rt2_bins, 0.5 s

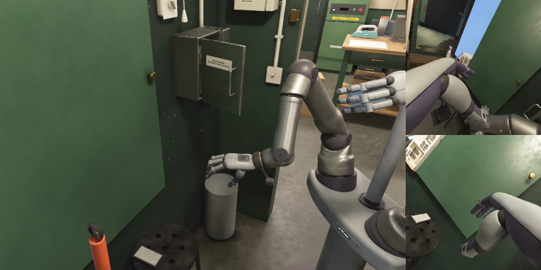R 531 -154 901, 46 -29 -84, 84 -19 52, 81, tips 16 3 137, 27 100 138, 5 100 138, -16 101 134. L 262 75 1315, 48 -75 -44, -86 -50 -9, 106, tips 17 12 136, 28 -115 137, 6 -116 138, -18 -116 134. Camera 760 614 1563, -18 -84 -51, -98 21 0

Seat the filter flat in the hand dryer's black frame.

0 192 142 71 85 144 178 59 128 128 128 128 128 128 128 128 128 128 128 128 128 128 128 128 128 128 0 128 128 128 128 128 128 128 128 128 128 128 128
